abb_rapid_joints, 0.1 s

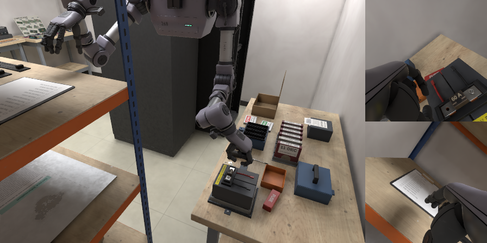R joints 38 23 123 -155 106 -170, 536 -224 543, 26 -2 -97, 96 5 26, 96, tips 15 -12 123, 26 105 124, 5 106 125, -16 106 122, -40 102 103. L joints 2 5 86 -33 -87 89, 413 412 135, 0 1 -100, -4 -100 -1, 7, tips 15 -31 109, 22 -62 109, 5 -43 74, -11 -40 66, -27 -37 59. Torso joints 749. Base. Camera 1144 476 755, -79 -33 -52, -39 92 0
T_ROB_R: MoveAbsJ [38.3,23.1,122.9,-155.4,106.5,-169.8], vmax, fine, tool0;
T_ROB_R: g_MoveTo 96.0;
T_ROB_R: Set_thumb [15.0,-12.0,123.1];
T_ROB_R: Set_index [25.9,105.4,124.4];
T_ROB_R: Set_middle [5.0,106.3,125.3];
T_ROB_R: Set_ring [-16.1,106.2,121.7];
T_ROB_R: Set_little [-39.7,102.0,103.2];
T_ROB_L: MoveAbsJ [2.3,4.9,86.1,-32.8,-86.9,89.0], vmax, fine, tool0;
T_ROB_L: g_MoveTo 7.0;
T_ROB_L: Set_thumb [15.2,-30.6,108.9];
T_ROB_L: Set_index [22.3,-62.0,109.3];
T_ROB_L: Set_middle [5.0,-43.2,73.8];
T_ROB_L: Set_ring [-11.3,-40.2,65.9];
T_ROB_L: Set_little [-27.0,-37.4,59.4];
Set_torso [748.9];
Set_base [0.0,0.0,0.0];

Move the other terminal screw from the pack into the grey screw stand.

T_ROB_R: MoveAbsJ [38.3,23.1,122.8,-155.2,106.5,-169.8], vmax, fine, tool0;
T_ROB_L: MoveAbsJ [11.4,2.7,78.7,-34.9,-90.3,89.9], vmax, fine, tool0;
T_ROB_L: g_MoveTo 7.1;
T_ROB_L: Set_thumb [15.9,-30.2,108.9];
T_ROB_L: Set_index [22.2,-62.1,109.2];
T_ROB_L: Set_middle [5.0,-43.3,73.4];
T_ROB_L: Set_ring [-11.6,-40.5,65.2];
T_ROB_L: Set_little [-27.2,-37.3,59.5];
Set_base [-0.1,0.0,0.0];
